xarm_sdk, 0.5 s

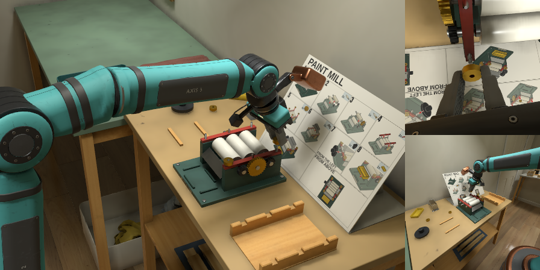R 723 266 133, 38 15 -91, -37 93 0, 23. Camera 280 -737 844, 20 81 -55, 97 -23 1
arm.set_servo_cartesian([723.1, 266.4, 132.6, -180.0, 24.4, -158.3])
arm.set_gripper_position(180)

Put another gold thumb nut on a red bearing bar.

arm.set_servo_cartesian([723.1, 266.2, 125.8, -180.0, 24.4, -158.3])
arm.set_gripper_position(7)
